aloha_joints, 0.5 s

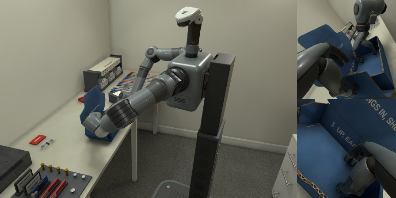R joints 84 27 -126 89 19 -32 114, 550 34 18, -1 0 -100, 91 41 -1, 56, tips 15 12 123, 27 87 124, 6 82 124, -16 87 121. L joints 28 85 -71 110 16 18 43, 499 218 124, 25 -35 -90, -52 74 -43, 62, tips 16 -7 123, 27 -86 125, 6 -86 124, -16 -86 121. Torso joints 712. Base. Camera -250 1109 865, 39 -81 -45, -90 -44 2
[0.488, 1.485, -1.239, 1.923, 0.286, 0.306, 0.759, 0.65, 0.016, -0.007, 0.123, 0.027, -0.086, 0.125, 0.006, -0.086, 0.124, -0.016, -0.086, 0.121, 1.467, 0.478, -2.201, 1.561, 0.333, -0.564, 1.997, 0.58, 0.015, 0.012, 0.123, 0.027, 0.087, 0.124, 0.006, 0.082, 0.124, -0.016, 0.087, 0.121, 0.712, 0.000, 0.000, 0.000]

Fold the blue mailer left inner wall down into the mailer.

[0.117, 1.149, -0.786, 2.110, 0.257, -0.248, 0.655, 0.63, 0.017, -0.009, 0.124, 0.027, -0.086, 0.125, 0.006, -0.086, 0.125, -0.016, -0.086, 0.121, 1.430, 0.463, -2.207, 1.526, 0.316, -0.554, 2.001, 0.63, 0.017, 0.009, 0.124, 0.027, 0.086, 0.124, 0.006, 0.086, 0.125, -0.016, 0.086, 0.121, 0.711, 0.000, 0.000, 0.000]
